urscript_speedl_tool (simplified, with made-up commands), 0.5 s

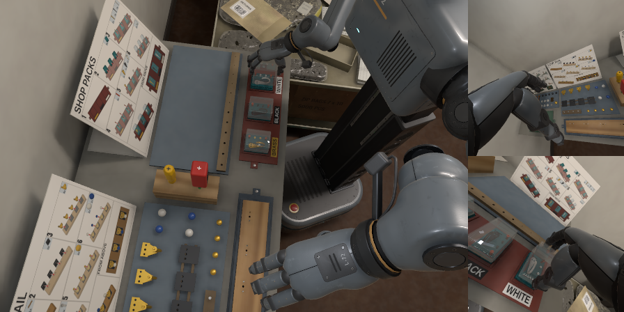R 164 1017 700, -2 100 0, -99 -2 10, 72, tips 17 4 124, 28 91 125, 6 92 124, -14 43 56. L 120 540 43, 0 100 0, 94 0 34, 96, tips 17 13 122, 29 -106 123, 6 -107 125, -18 -107 121. Base. Camera 1097, 5 93 36, 100 -6 0

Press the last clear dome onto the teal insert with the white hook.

right: speedl(in_tool([0.001, 0.000, 0.023, -0.01, 0.00, 0.00]), a=5)
right: rq_move(105)
right: set_thumb([0.000, 0.000, 0.000])
right: set_index([0.000, 0.000, 0.000])
right: set_middle([0.000, 0.000, 0.000])
right: set_ring([0.000, 0.000, 0.000])
left: speedl(in_tool([0.000, 0.000, 0.000, 0.00, 0.00, 0.00]), a=5)
left: rq_move(0)
left: set_thumb([0.000, 0.000, 0.000])
left: set_index([0.000, 0.000, 0.000])
left: set_middle([0.000, 0.000, 0.000])
left: set_ring([0.000, 0.000, 0.000])
set_base([0.000, 0.000, 0.000])
